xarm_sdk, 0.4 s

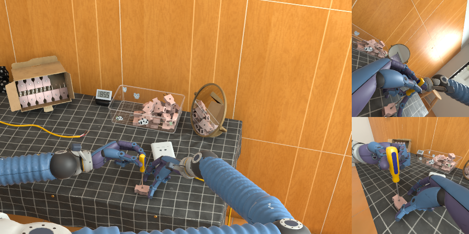R 676 -294 627, -31 56 -77, 88 47 -1, 37, tips 15 4 144, 15 78 142, 6 35 80, -9 31 70. L 663 -267 742, -18 -98 -1, -98 18 -3, 13, tips 17 -27 145, 24 -55 142, 7 -55 142, -9 -29 61. Camera -521 -616 1936, 76 15 -64, 22 -97 3
right.set_servo_cartesian([676.0, -293.8, 627.4, -179.6, -40.0, 118.0])
right.set_gripper_position(272)
right.move_thumb(15.4, 4.0, 143.7)
right.move_index(15.3, 77.5, 142.5)
right.move_middle(6.4, 34.7, 79.6)
right.move_ring(-8.9, 31.3, 70.2)
left.set_servo_cartesian([663.4, -267.3, 742.1, -105.9, -88.0, -174.4])
left.set_gripper_position(96)
left.move_thumb(17.4, -26.7, 144.9)
left.move_index(23.9, -55.0, 142.3)
left.move_middle(7.1, -54.6, 142.5)
left.move_ring(-8.8, -29.0, 61.4)

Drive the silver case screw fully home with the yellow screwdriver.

right.set_servo_cartesian([676.2, -293.7, 627.2, -179.5, -40.1, 118.0])
right.set_gripper_position(270)
right.move_thumb(15.0, 3.9, 143.6)
right.move_index(15.4, 77.6, 142.5)
right.move_middle(6.5, 34.5, 80.4)
right.move_ring(-8.9, 31.4, 69.9)
left.set_servo_cartesian([666.4, -267.5, 740.2, -110.6, -88.1, -182.0])
left.set_gripper_position(1)
left.move_thumb(18.3, -56.5, 141.4)
left.move_index(21.3, -40.1, 136.3)
left.move_middle(5.2, -41.0, 135.1)
left.move_ring(-8.8, -29.4, 61.1)
